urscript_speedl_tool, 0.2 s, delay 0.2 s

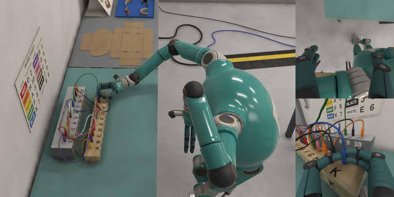R -268 1378 1495, -82 0 -57, -57 -2 82, 5, tips 0 -12 130, 12 10 131, -12 10 131. L 164 1099 958, 0 100 1, 4 -1 100, 126, tips 0 75 145, 12 -74 147, -12 -74 147. Base. Camera 1449, 0 69 73, 100 0 0

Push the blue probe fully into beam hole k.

speedl(in_tool([0.028, 0.000, 0.001, 0.00, 0.00, 0.00]), a=5) # right
rq_move(239) # right
set_thumb([0.000, -0.044, 0.018]) # right
set_index([0.000, 0.035, 0.013]) # right
set_middle([0.000, 0.038, 0.013]) # right
speedl(in_tool([0.000, 0.000, 0.000, 0.00, 0.00, 0.00]), a=5) # left
rq_move(0) # left
set_thumb([0.000, 0.000, 0.000]) # left
set_index([0.000, 0.000, 0.000]) # left
set_middle([0.000, 0.000, 0.000]) # left
set_base([0.000, 0.000, 0.00])
